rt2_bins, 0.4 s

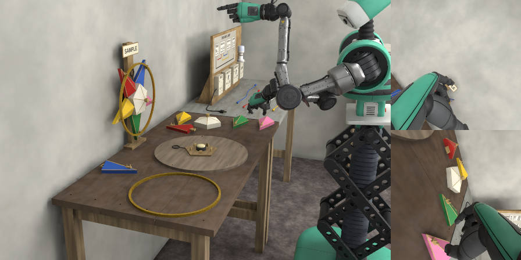R 482 -147 95, -4 -59 -81, 100 -8 0, 30, tips 15 16 124, 15 78 126, 6 44 75, -10 40 66, -21 39 59. L 554 158 610, 77 -63 -13, -64 -76 -10, 72, tips 15 12 123, 15 -106 124, 6 -44 74, -10 -40 66, -21 -39 60. Base. Camera 112 1918 720, 30 -90 -33, -95 -32 0

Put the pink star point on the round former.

0 115 66 117 128 128 128 117 128 122 128 128 135 128 128 128 128 128 128 128 128 128 128 128 128 128 128 128 128 65 128 128 128 128 128 128 128 128 128 128 128 128 128 128 128 128 128 128
